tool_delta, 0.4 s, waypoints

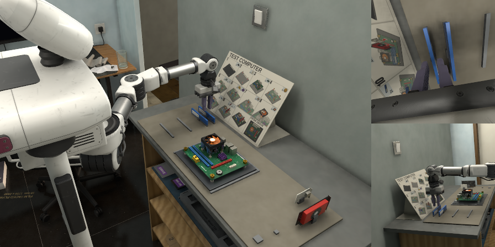R 96 760 1295, 0 100 0, -86 0 -52, 18. Base. Camera 827, 0 55 84, 100 0 0

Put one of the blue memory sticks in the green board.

R499499518500500500500 B500500500
